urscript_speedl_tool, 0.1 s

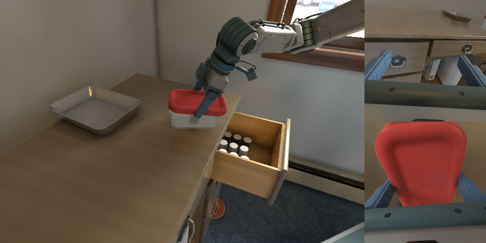R 50 313 536, -40 91 12, 2 14 -99, 97. L 58 352 -221, -65 7 76, 75 -11 65, 110. Camera 1155, 1 58 81, 100 -2 0

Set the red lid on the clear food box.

speedl(in_tool([0.000, -0.004, 0.011, 0.00, 0.00, 0.00]), a=5) # right
rq_move(53) # right
speedl(in_tool([0.000, 0.000, 0.000, 0.00, 0.00, 0.00]), a=5) # left
rq_move(0) # left
